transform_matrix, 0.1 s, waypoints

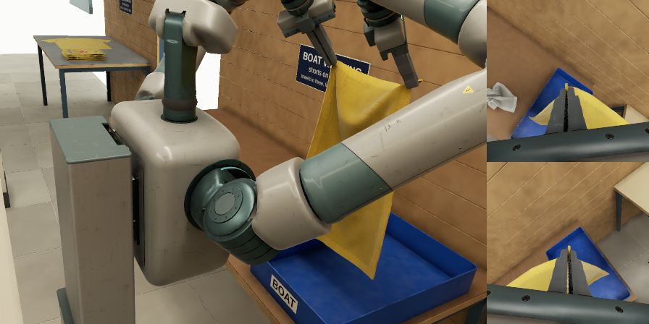R 510 -134 1438, 67 1 -75, -52 -71 -48, 4. L 511 124 1430, 67 0 -74, 52 -71 47, 3. Base. Camera -241 -735 1611, 48 79 -40, 87 -49 8
right matrix: 0.529 -0.525 0.667 0.510 -0.708 -0.706 0.006 -0.134 0.468 -0.475 -0.745 1.438; gripper: 0.004
left matrix: 0.527 0.519 0.673 0.511 0.703 -0.711 -0.002 0.124 0.478 0.474 -0.740 1.430; gripper: 0.003
base: 0.000 0.000 0.000

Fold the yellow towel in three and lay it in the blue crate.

right matrix: 0.524 -0.529 0.667 0.510 -0.711 -0.703 0.002 -0.132 0.468 -0.475 -0.745 1.438; gripper: 0.000
left matrix: 0.529 0.518 0.672 0.511 0.701 -0.713 -0.002 0.125 0.478 0.472 -0.741 1.430; gripper: 0.000
